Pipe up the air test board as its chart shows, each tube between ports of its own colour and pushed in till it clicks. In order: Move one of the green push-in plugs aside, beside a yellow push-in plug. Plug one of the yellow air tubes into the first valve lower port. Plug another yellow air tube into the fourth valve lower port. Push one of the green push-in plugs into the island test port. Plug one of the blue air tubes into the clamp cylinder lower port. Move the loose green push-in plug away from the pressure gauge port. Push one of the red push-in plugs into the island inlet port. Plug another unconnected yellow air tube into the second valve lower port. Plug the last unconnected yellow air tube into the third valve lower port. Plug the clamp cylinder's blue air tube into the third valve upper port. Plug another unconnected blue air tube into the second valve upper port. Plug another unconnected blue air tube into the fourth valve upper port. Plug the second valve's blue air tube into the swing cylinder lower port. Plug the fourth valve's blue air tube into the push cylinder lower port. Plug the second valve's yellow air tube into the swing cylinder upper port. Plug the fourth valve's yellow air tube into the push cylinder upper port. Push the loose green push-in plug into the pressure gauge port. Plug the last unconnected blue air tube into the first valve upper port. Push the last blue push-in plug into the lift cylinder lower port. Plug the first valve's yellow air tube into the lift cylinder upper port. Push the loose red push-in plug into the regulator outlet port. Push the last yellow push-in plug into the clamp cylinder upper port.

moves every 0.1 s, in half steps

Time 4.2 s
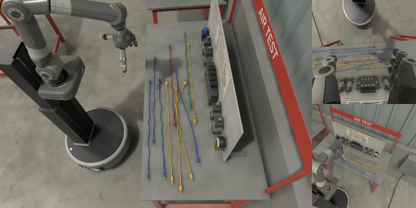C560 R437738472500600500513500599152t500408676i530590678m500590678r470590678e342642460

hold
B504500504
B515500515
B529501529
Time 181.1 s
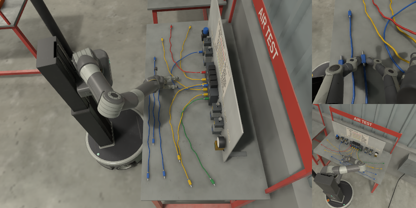C560 R474834495512576564599499484011t500481676i530625656m500516678r470626655e427720385

Rt500517493i500494505m500475488r500495505
Rt500528486i500493506m500460476r500491508
Rt500531483i500492506m500456472r500490508
Ri500492506
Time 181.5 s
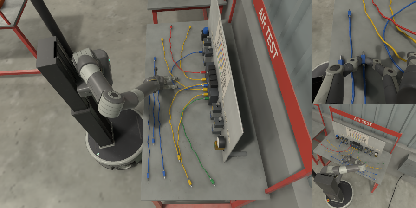C560 R474834495512576564599498484007t500483675i530618662m500513677r470625656e427719385

Rt500530484i500492506m500458473r500492507
Ri500492505r500493506
Ri500492505
Ri500492505
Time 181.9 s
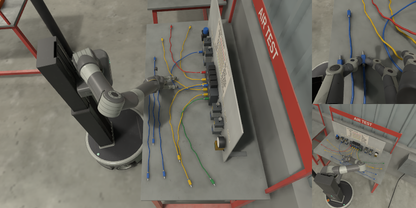C560 R474834495513576564599498483006t500483675i530609668m500513677r470625657e427719385

Ri500508495r500502498
Ri500517488
Ri500517488r500501499
Ri500512490
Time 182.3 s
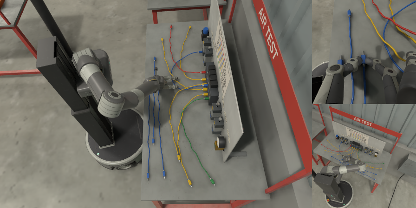C560 R474834495512576564599498484006t500483675i530621661m500513677r470627655e427720385

hold
hold
hold
hold
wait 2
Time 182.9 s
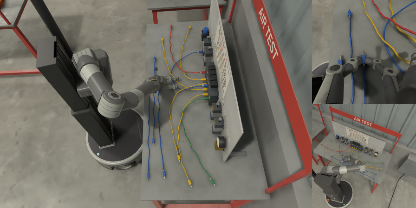C560 R474834495512576564599499484006t500483675i530626655m500513677r470627654e427720385

R500486500502504504500
R504466498502508504500
R516444496500516502500
R526432494500524500500
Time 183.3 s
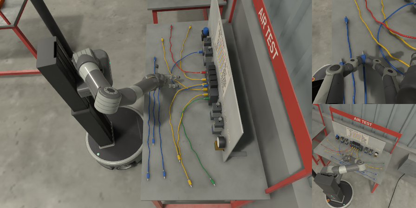C560 R477825494517576563597500474006t500483675i530626655m500513677r470627655e425712386

R540428490500530500500
R550430489500534500500
R554438487500536500500
R556448487502536500500
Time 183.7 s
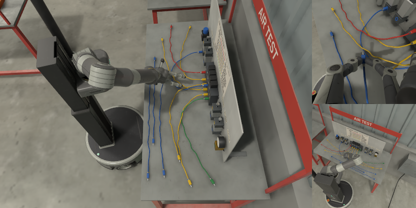C560 R488810491533576556586500450006t500483675i530626655m500513677r470627655e425686399

R556458489502534500500
R554470487500536500500
R552482487498536498500
R552490489498536498500
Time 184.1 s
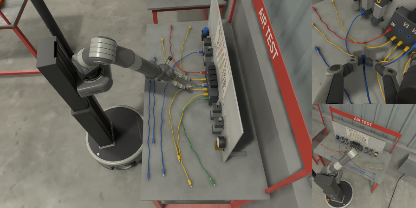C560 R500805488547576546569501428006t500483675i530626655m500513677r470627655e428670419

R552496487500536498500
R552498485498536500500
R550498487498536500500
R550498491498536498500
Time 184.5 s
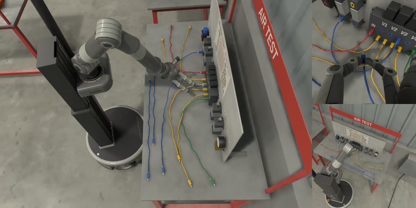C560 R512804485558575532547501412006t500483675i530626655m500513677r470627655e433664436

R550498489498536500500
R552500487498536500500
R554498487496538500500
R556498487496538500500
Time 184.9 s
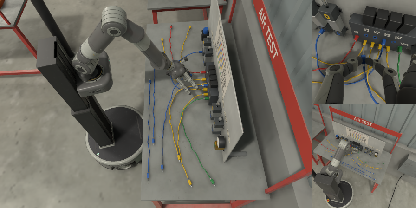C560 R525803482564575514520501402006t500483675i530626655m500513677r470627655e438663452

R556502489498536500500
R556508489498536502500
R554520491498532502500
R546530495498526500500
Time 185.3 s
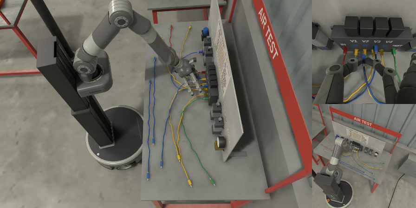C560 R537805479565576498495501400006t500483675i530626655m500513677r470627655e443666468

R534536494496520500500
R522536496496512500500
R510524500
hold
